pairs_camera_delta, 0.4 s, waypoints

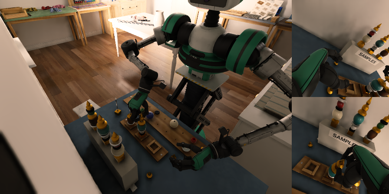R -23 110 727, 15 87 47, -76 40 -52, 10, tips 18 29 106, 18 64 107, 6 45 62, -10 43 56, -22 42 51. L 129 235 629, -83 -5 55, 48 -58 66, 64, tips 15 -7 125, 24 -86 126, 6 -86 125, -10 -40 66, -21 -39 60. Base. Camera 702, 1 -76 -66

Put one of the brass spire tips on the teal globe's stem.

R: position x=+0 y=+5 z=+4 grip=-10 thumb thumb_x=+0 thumb_y=+5 thumb_z=-3 index index_x=+1 index_y=-6 index_z=-3 middle middle_x=+0 middle_y=+0 middle_z=+0 ring ring_x=+0 ring_y=+0 ring_z=+0 little little_x=+0 little_y=+0 little_z=+0 | L: position x=+0 y=+0 z=+0 grip=+1 index index_x=+0 index_y=+0 index_z=+0 middle middle_x=+0 middle_y=-1 middle_z=+0 ring ring_x=+0 ring_y=+0 ring_z=+0 little little_x=+0 little_y=+0 little_z=-1 | base forward=+0 left=+0 turn_left=+0.0
